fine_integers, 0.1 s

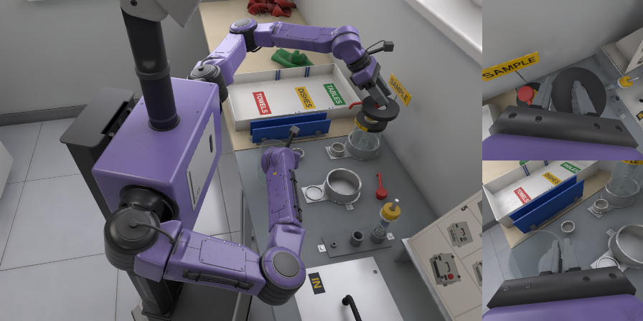R 316 274 134, 8 78 -62, 100 -10 0, 10. L 574 408 307, 70 -15 -69, -20 -98 0, 39. Base. Camera 346 -527 962, -15 66 -74, 97 23 0
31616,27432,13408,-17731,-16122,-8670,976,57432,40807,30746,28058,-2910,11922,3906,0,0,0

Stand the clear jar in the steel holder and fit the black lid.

32257,27295,15782,-17925,-15852,-8823,691,57440,40809,30758,28053,-2905,11921,3487,-10,0,-5
